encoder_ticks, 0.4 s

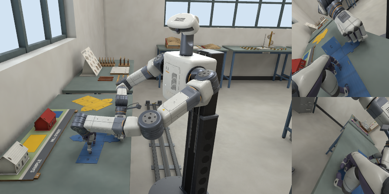R joints 44 41 -73 119 49 -54 8, 407 -24 0, 2 3 -100, 41 91 4, 6, tips 20 31 108, 18 61 108, 6 43 74, -10 40 66, -21 39 60. L joints 66 13 -72 55 101 -78 -80, 581 10 15, 0 0 -100, 40 92 0, 48, tips 15 -4 123, 15 -90 124, 6 -44 74, -10 -40 66, -21 -39 60. Torso joints 691. Base. Camera 721 1020 673, -37 -86 -36, -92 39 2
2552,2512,1222,3406,2605,1429,2135,6,20,31,108,18,61,108,6,43,74,-10,40,66,-21,39,60,2797,2200,1230,2672,3194,1165,1133,48,15,-4,123,15,-90,124,6,-44,74,-10,-40,66,-21,-39,60,691,0,0,2048

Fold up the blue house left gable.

2607,2519,1252,3417,2680,1389,2124,4,15,33,107,18,61,108,6,43,74,-10,40,67,-20,39,59,2790,2190,1226,2649,3193,1166,1116,45,12,-5,123,16,-88,125,6,-44,74,-10,-40,66,-22,-39,59,690,0,0,2048
